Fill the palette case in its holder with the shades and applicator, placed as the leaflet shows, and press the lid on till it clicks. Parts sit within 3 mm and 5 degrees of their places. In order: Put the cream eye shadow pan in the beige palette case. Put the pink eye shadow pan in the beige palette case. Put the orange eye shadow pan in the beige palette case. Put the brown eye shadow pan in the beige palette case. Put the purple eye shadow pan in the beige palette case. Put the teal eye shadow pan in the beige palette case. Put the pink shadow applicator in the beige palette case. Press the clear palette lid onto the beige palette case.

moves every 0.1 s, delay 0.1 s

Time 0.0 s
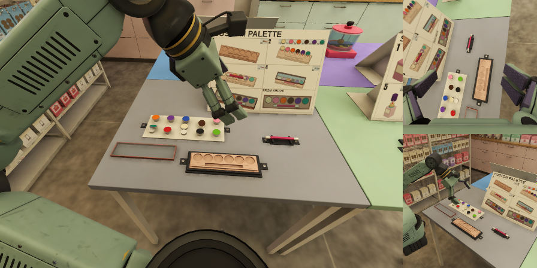C547 R517556330556578528512525404120e420558272

hold
R496503502500499499500
R490506506499498498500
R483511512497496496500
R476516517495493492500
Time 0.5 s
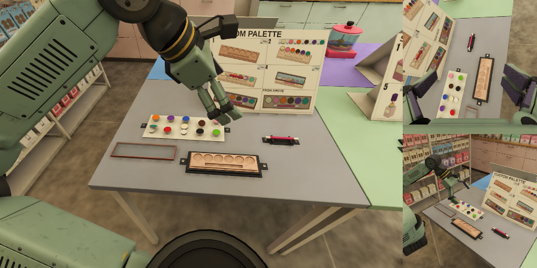C547 R514558332557578528515524404120e419560271

R470519520495490490500
R467521522495490490500
R465522523494490490500
R465522523494490491500
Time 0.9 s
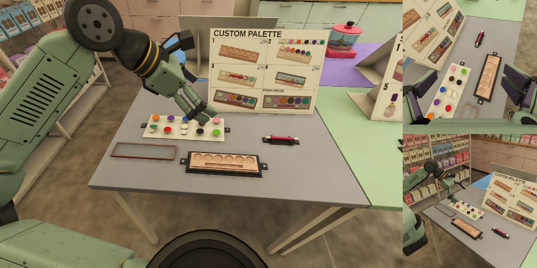C547 R501566341564571530531512406120e416574266

R468520521495491492500
R474517517496492493500
R485511511497494495500
R494504504
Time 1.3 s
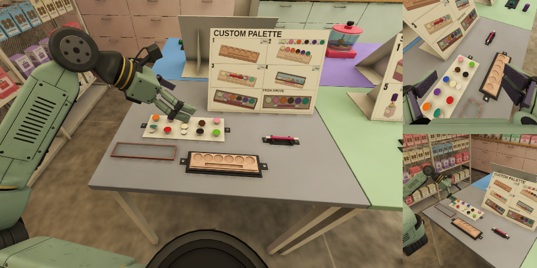C547 R488575349569565533543501410120e415586261

R498500501
hold
R500500500500500500460
R501501501499499501460
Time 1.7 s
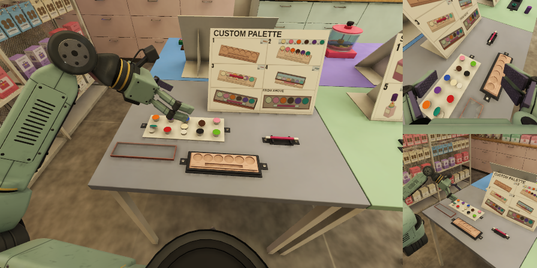C547 R487575350569564534545500410120e415587261

R500503504498498502460
R500506507496495503460
R500510509493490505460
R500512511491487507460
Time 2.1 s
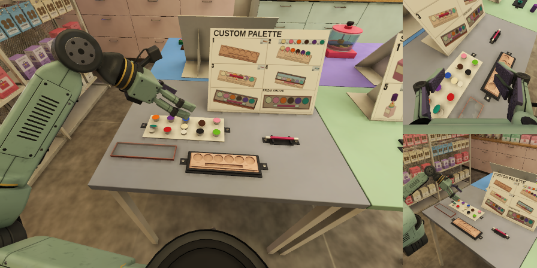C547 R487577352564568535550497413093e415585261

R500513512490487507460
R499514512490487507461
R499514512490487507500
R500514512490486507500e506468510
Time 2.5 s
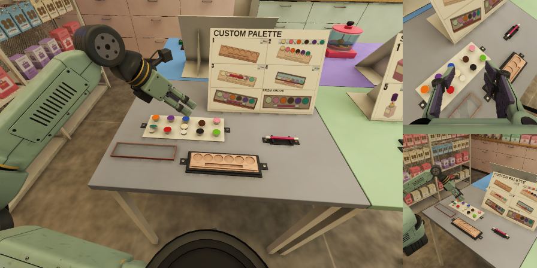C547 R487583357550580535567491426056e416573264

R500514511490487507500
R499514510490487508500
R499515510490487508500
R500515509491487507500
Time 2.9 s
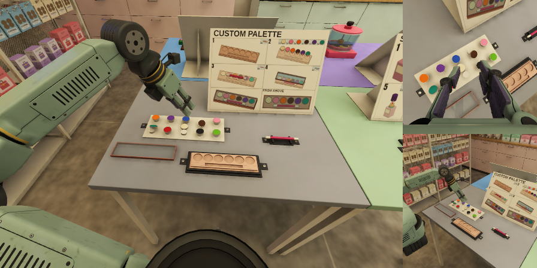C547 R487589362534589529581488443040e419560269

R500516509491487507500
R499516509490487507500
R499517508490487507500
R499517506490487507500e514490523
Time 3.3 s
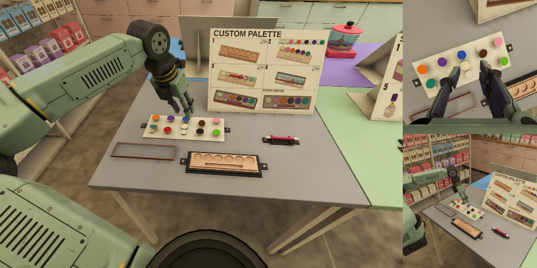C547 R486597366519596520592490462040e424551278

R500517505490487507500e512500525
R500516504490487508500e513502526
R499515503490487508500
R500511501492489506500
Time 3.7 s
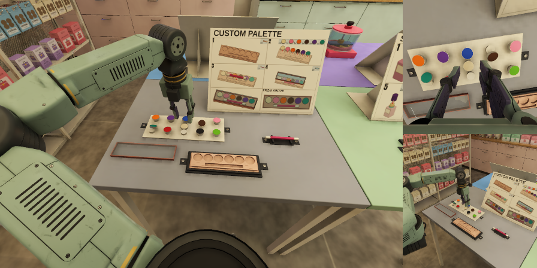C547 R486604368506600507598496482040e430550288

R500507500495492504500
R500504500497496502500
R500502500499499501500
hold
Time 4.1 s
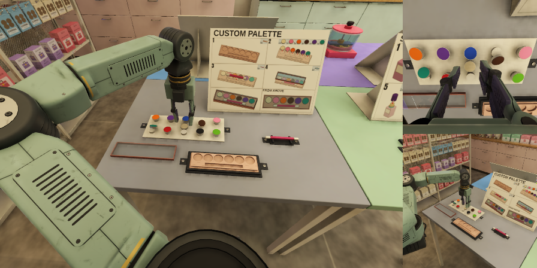C547 R486607368500600500600500492040e434548294

hold
R500508499
R500516499
R500516499
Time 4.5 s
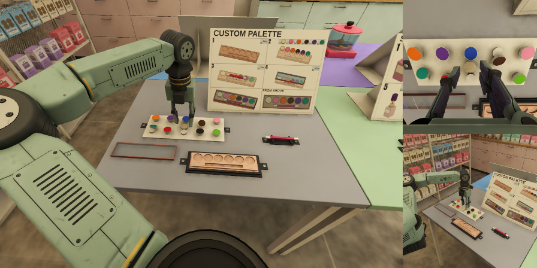C547 R486609368500600500600500492040e434548294

R500510500
R500505500
R500501500
hold
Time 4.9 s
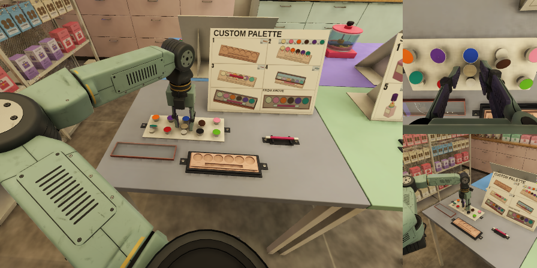C547 R486613368500600500600500492040e433551295

hold
R500500500500500500484
hold
hold
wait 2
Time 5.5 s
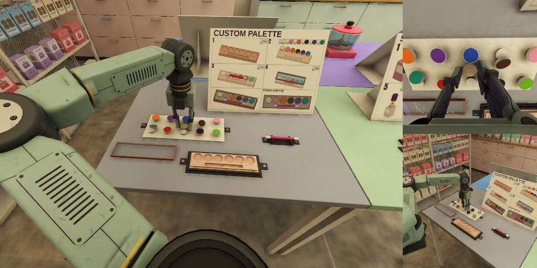C547 R486613368500600500600500492029e433550294

hold
R500498500
R500495499500501500500
R500491498500505500500
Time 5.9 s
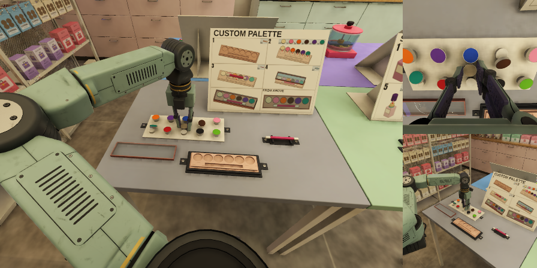C547 R486613368500600500600500492027e433550294

R501489496499509500500
R503488493499512500500
R504487490500516500500
R504488487500518500500
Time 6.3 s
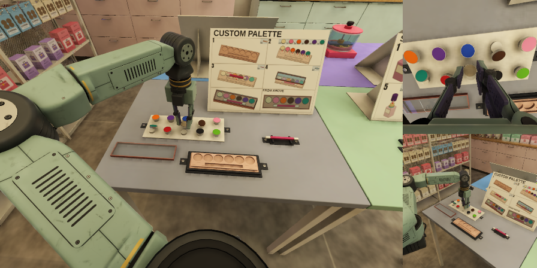C547 R487608366500600500598500480027e433549293

R505491486500518500500
R506492485500518500500
R506493484500518500500
R506494483499518500500
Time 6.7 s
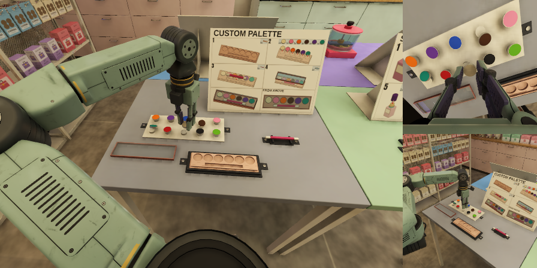C547 R489604360500600501589500454027e431548290

R506495484499517500500
R506496484500517500500
R506497483500518500500
R506498483499518500500
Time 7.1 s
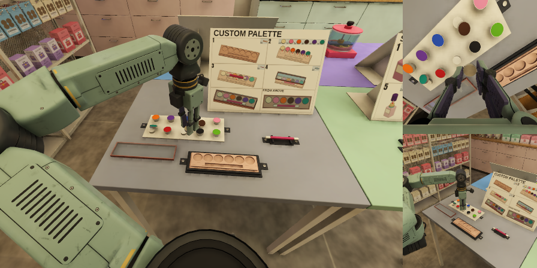C547 R492601352500600501573501432027e429549287

R506499482499518500500
R507500483499518500500
R507500483499518500500
R506501483500518500500
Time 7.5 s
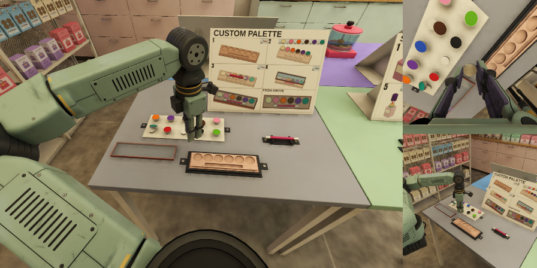C547 R495601345500600500551500414027e427551286

R506502482500518500500
R506504483499518500500
R506506484499518500500
R505508486500518500500
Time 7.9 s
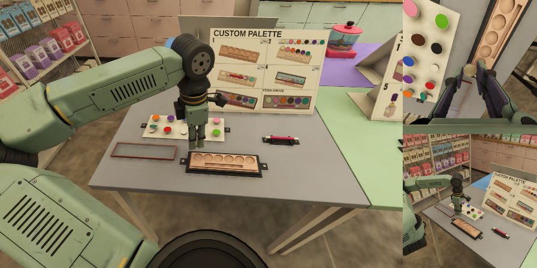C547 R497602337499600500525500403027e426554284

R504510489500518499500
R502509493499515499500
R501507497499510500500
R501504499500506500500
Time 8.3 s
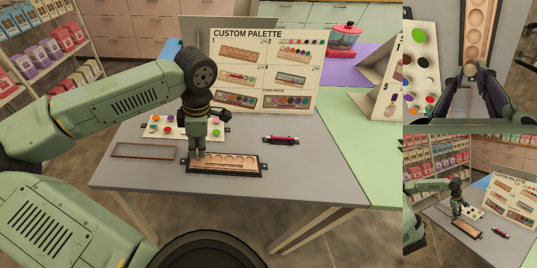C547 R499606332500600500499500400027e424559284

R501502500
hold
hold
R500504500
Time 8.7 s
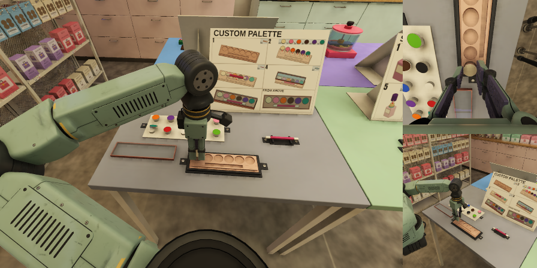C547 R499607332500600500494500400027e424561284

R499508500
R499509500
R500507500
R500504500
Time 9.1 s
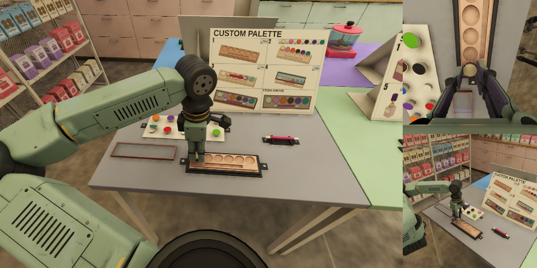C547 R499610332500600500494500400027e424562284

R500503500
hold
hold
hold
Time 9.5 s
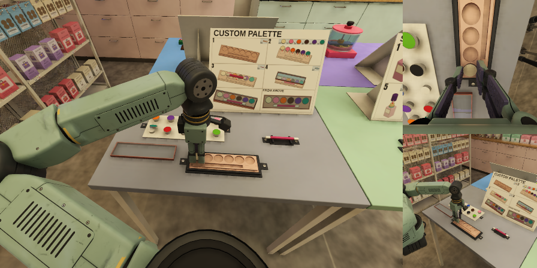C547 R499611332500600500494500400027e423563284

R500500500500501500513
hold
hold
hold
hold
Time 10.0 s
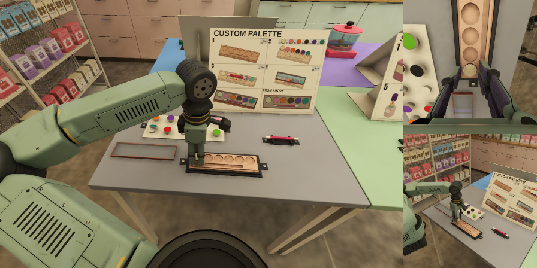C547 R499611332500600500493500400040e423563284

hold
R501496502
R503488506
R506483515
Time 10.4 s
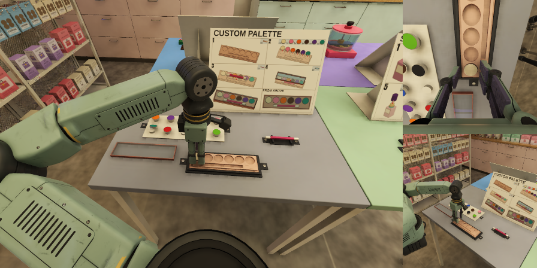C547 R500610333500600500493500400040e424562284

R510483526
R515486536
R518489545
R520492549
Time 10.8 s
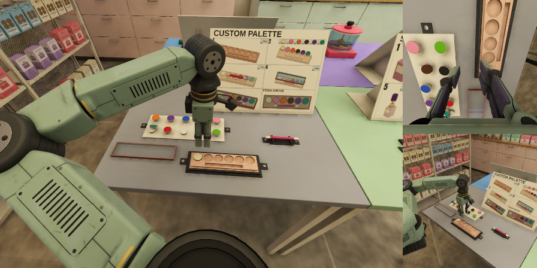C547 R505603346500600499493499400040e430558293

R520496550
R518501546
R516505541
R513507532
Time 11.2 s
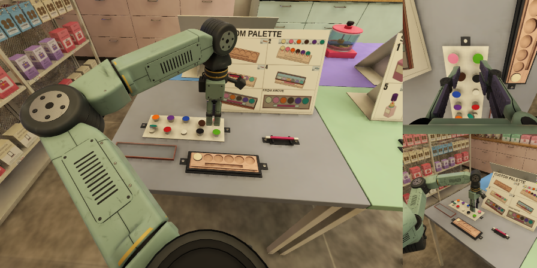C547 R513602366500600499493499400040e442556309

R508509520
R503508510
hold
R500501501
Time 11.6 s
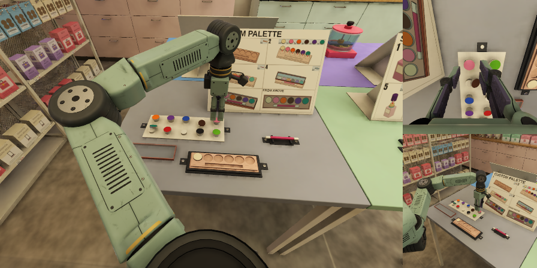C547 R516605374500600499493499400040e449558315

hold
hold
R501508500
R502516500
R501516500
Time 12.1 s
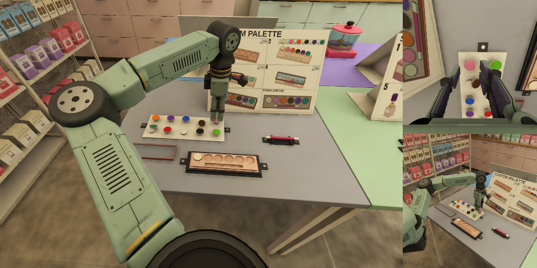C547 R516606374500600500493500400040e448558315

R500511500
hold
hold
R500500500
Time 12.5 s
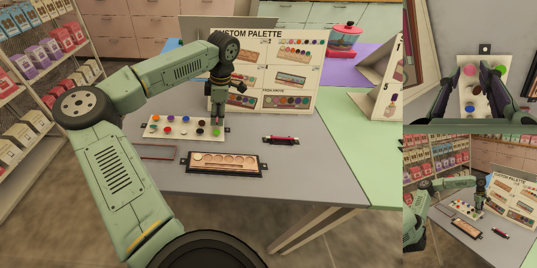C547 R516611374500600500493500400040e448561315

hold
R500500500500500500484
hold
hold
hold
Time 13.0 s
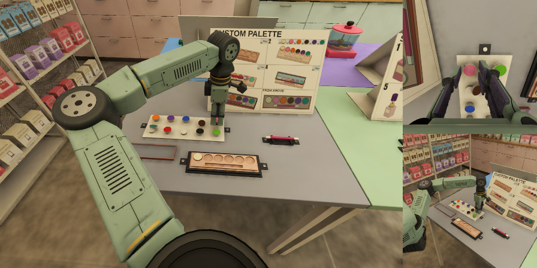C547 R516611374500600500493500400032e448561315

hold
hold
R500499500
R499492497
R498483492
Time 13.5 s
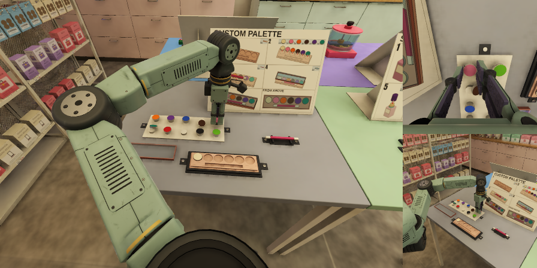C547 R516611374500600500493500400027e448561315

R496479480
R493480467
R490485457
R489490451
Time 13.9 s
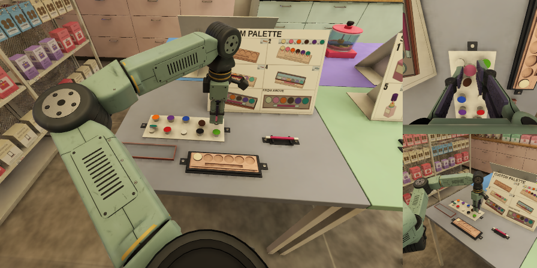C547 R514603366500600501493501400027e444556310

R489496447
R489501447
R490508453
R492513462
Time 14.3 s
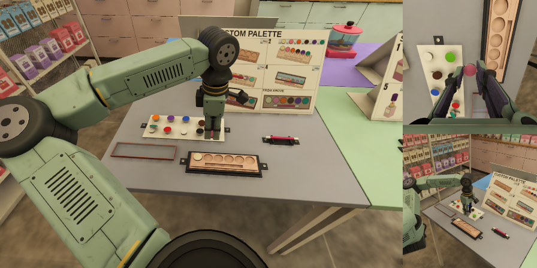C547 R509601341500600501493501400027e431555294

R495515475
R497513487
R499508495
hold
